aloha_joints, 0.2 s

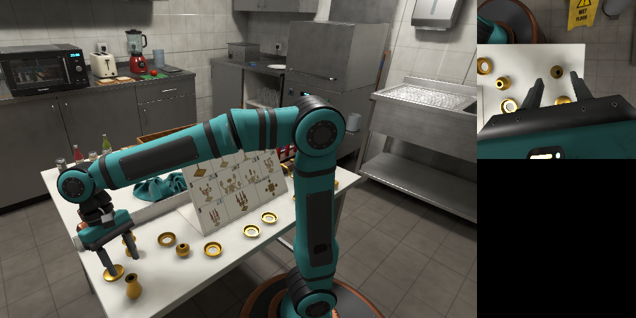R joints -42 3 105 17 92 40, 420 414 101, -44 0 -90, 0 100 0, 52. Base. Camera -90 655 663, 51 -72 -47, -81 -58 2
[-0.737, 0.055, 1.830, 0.297, 1.597, 0.692, 0.48, 0.000, 0.000, 0.000]

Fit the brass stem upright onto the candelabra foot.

[-0.746, 0.052, 1.866, 0.300, 1.564, 0.691, 0.48, 0.000, 0.000, 0.000]
